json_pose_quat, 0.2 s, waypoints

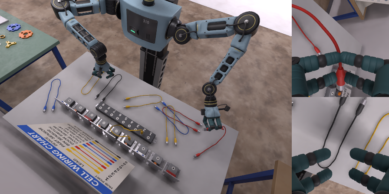R 354 -117 126, 0 0 -100, 50 -87 0, 25, tips 19 -21 109, 19 21 109, -19 21 109, -19 -21 109. L 368 600 196, 57 54 -62, 59 25 77, 0, tips 19 5 107, 19 -6 107, -19 -11 108, -19 13 108. Base. Camera 807 419 930, -49 -24 -84, -52 85 6
{"right": {"position": [0.354, -0.117, 0.126], "rotation": [0.002, 0.966, 0.257, -0.002], "gripper": 0.025, "thumb": [0.019, -0.021, 0.109], "index": [0.019, 0.021, 0.109], "middle": [-0.019, 0.021, 0.109], "ring": [-0.019, -0.021, 0.109]}, "left": {"position": [0.368, 0.600, 0.196], "rotation": [0.128, 0.448, 0.779, 0.419], "gripper": 0.000, "thumb": [0.019, 0.005, 0.107], "index": [0.019, -0.006, 0.107], "middle": [-0.019, -0.011, 0.108], "ring": [-0.019, 0.013, 0.108]}, "base": [0.000, 0.000, 0.000]}

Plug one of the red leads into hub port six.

{"right": {"index": [0.019, 0.020, 0.109], "middle": [-0.019, 0.020, 0.109], "ring": [-0.019, -0.020, 0.109]}, "left": {"position": [0.369, 0.600, 0.226], "rotation": [0.156, 0.506, 0.692, 0.490], "thumb": [0.019, -0.003, 0.100], "index": [0.019, 0.007, 0.096], "middle": [-0.019, 0.003, 0.096], "ring": [-0.019, -0.001, 0.097]}}
